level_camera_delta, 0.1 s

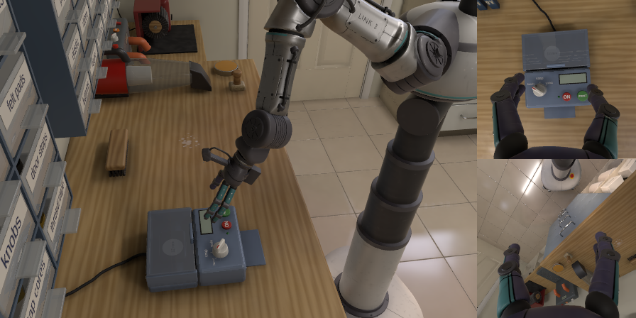R 276 373 1033, 0 100 0, -60 0 -80, 83, tips 0 -50 96, 8 49 97, -8 49 97. L -35 551 541, -51 85 -8, -1 8 100, 73, tips 0 42 97, 8 -42 97, -8 -42 97. Camera 697, 1 64 77, 100 -2 0

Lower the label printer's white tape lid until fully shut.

R500500500 L522473503500500500510t500506499i500493499m500493499
